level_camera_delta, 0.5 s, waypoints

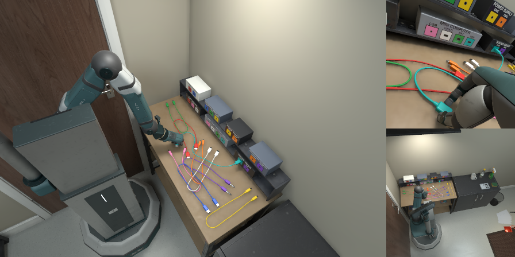R -62 962 711, 4 96 27, 99 0 -15, 5, tips 15 33 124, 16 61 125, 7 44 67. Base. Camera 977, 2 76 65, 100 -3 0

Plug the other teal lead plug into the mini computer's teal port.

R496501498472462498495t500503499i500497499m500500500 B500500501
